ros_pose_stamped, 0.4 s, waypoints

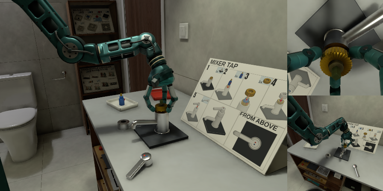R 436 -327 936, 1 0 -100, 2 100 0, 47, tips 0 -32 152, 29 17 152, -26 15 151. Camera -126 -830 1229, 65 70 -31, 72 -69 -4
pose: {position: {x: 0.4359, y: -0.3266, z: 0.9361}, orientation: {x: 0.008, y: 1.000, z: 0.002, w: 0.005}}
gripper: {position: 0.0471}
thumb: {thumb_x: 0.0000, thumb_y: -0.0323, thumb_z: 0.1522}
index: {index_x: 0.0290, index_y: 0.0167, index_z: 0.1525}
middle: {middle_x: -0.0259, middle_y: 0.0149, middle_z: 0.1511}

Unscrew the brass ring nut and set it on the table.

pose: {position: {x: 0.4363, y: -0.3266, z: 0.9364}, orientation: {x: 0.447, y: 0.895, z: 0.001, w: -0.002}}
gripper: {position: 0.0349}
thumb: {thumb_x: 0.0000, thumb_y: -0.0261, thumb_z: 0.1502}
index: {index_x: 0.0201, index_y: 0.0114, index_z: 0.1495}
middle: {middle_x: -0.0194, middle_y: 0.0118, middle_z: 0.1493}
